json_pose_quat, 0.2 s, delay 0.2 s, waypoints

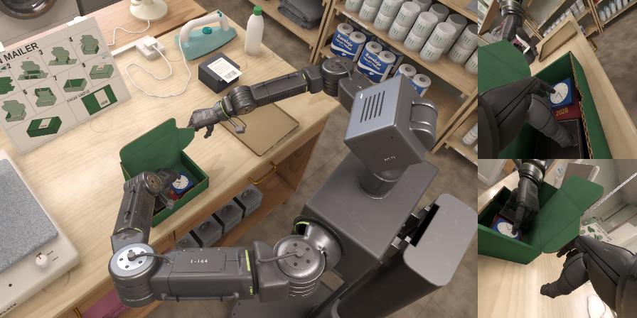R 578 -33 958, 23 19 -95, 55 78 29, 40, tips 13 3 105, 13 75 106, 5 37 62, -8 33 56, -18 33 50. L 519 137 896, 2 -5 -100, -27 96 -6, 59, tips 13 9 103, 13 -89 104, 5 -37 62, -8 -34 55, -18 -33 50. Base. Camera 49 502 1945, 31 -47 -83, -76 -65 9
{"right": {"position": [0.578, -0.033, 0.958], "rotation": [0.083, 0.304, 0.941, 0.126], "gripper": 0.040, "thumb": [0.013, 0.003, 0.105], "index": [0.013, 0.075, 0.106], "middle": [0.005, 0.037, 0.062], "ring": [-0.008, 0.033, 0.056], "little": [-0.018, 0.033, 0.050]}, "left": {"position": [0.519, 0.137, 0.896], "rotation": [0.005, -0.136, 0.990, -0.028], "gripper": 0.059, "thumb": [0.013, 0.009, 0.103], "index": [0.013, -0.089, 0.104], "middle": [0.005, -0.037, 0.062], "ring": [-0.008, -0.034, 0.055], "little": [-0.018, -0.033, 0.050]}, "base": [0.000, 0.000, 0.000]}

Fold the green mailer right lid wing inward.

{"right": {"position": [0.537, -0.008, 0.962], "rotation": [0.001, 0.427, 0.890, 0.158], "gripper": 0.041, "thumb": [0.013, 0.002, 0.104], "index": [0.013, 0.076, 0.106], "middle": [0.005, 0.037, 0.063], "little": [-0.017, 0.032, 0.050]}, "left": {"position": [0.518, 0.138, 0.891], "rotation": [0.004, -0.137, 0.990, -0.032], "gripper": 0.046, "thumb": [0.013, 0.005, 0.104], "index": [0.013, -0.086, 0.105], "middle": [0.005, -0.037, 0.063], "little": [-0.017, -0.033, 0.050]}, "base": [0.000, 0.001, 0.001]}
